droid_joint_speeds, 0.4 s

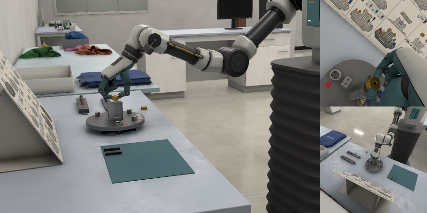R joints 46 0 70 -3 -76 2, 670 -242 99, 1 -3 -100, 100 -4 1, 9, tips 18 30 106, 18 64 108, 6 45 63, -10 43 56, -22 42 51. Torso joints 327. Base. Camera 1051 1012 407, -38 -89 -25, -92 40 -2

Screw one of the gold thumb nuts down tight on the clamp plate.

[0.19, -0.24, -0.54, -1.04, -0.18, 1.62, 1.00, 0.000, 0.000, 0.000, 0.000, 0.000, 0.000, 0.000, 0.000, 0.000, 0.000, 0.000, 0.000, 0.000, 0.000, 0.000, 0.000, 0.000, 0.000, 0.000]
